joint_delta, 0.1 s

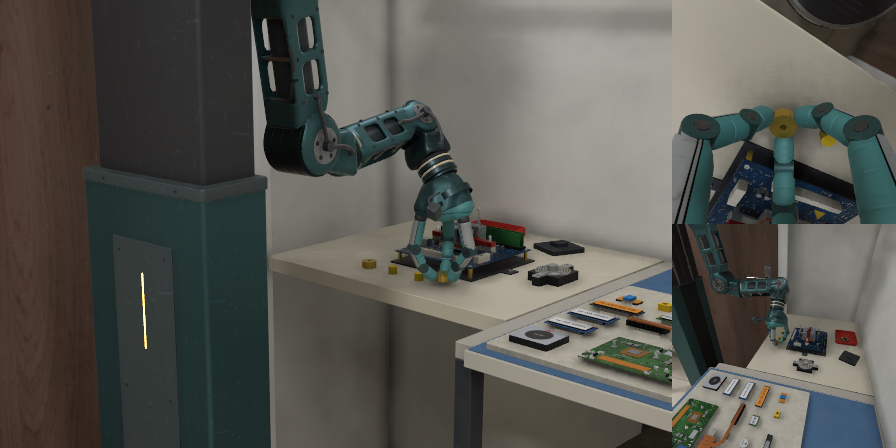R joints -1 1 95 -40 -98 -90, 383 -66 25, 1 0 -100, 7 100 0, 20, tips 0 -19 152, 16 9 152, -15 9 152. Torso joints 768. Base. Camera -990 -1037 496, 73 64 -23, 66 -75 -1

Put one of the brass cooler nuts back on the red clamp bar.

R500548492495470472485t500504498i493497497m506497497
